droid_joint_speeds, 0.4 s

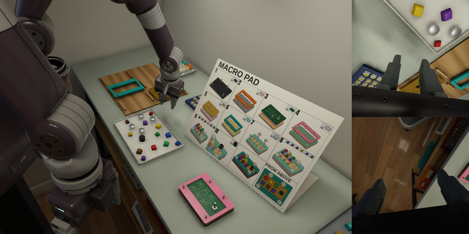R joints 0 10 18 130 0 22 17, 327 -189 241, -1 0 -100, 30 95 0, 94. L joints 26 27 64 66 -39 27 83, 368 407 75, -11 27 -96, -94 28 18, 36. Torso joints 861. Base. Camera 501 -426 683, -10 77 -63, 99 12 -1

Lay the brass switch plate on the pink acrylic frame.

[0.00, 0.00, 0.00, 0.00, 0.00, 0.00, 0.00, 0.00, 0.50, 0.44, -0.22, -0.62, 0.09, 0.39, 0.68, 0.62, 0.000, 0.000, 0.000, 0.000]
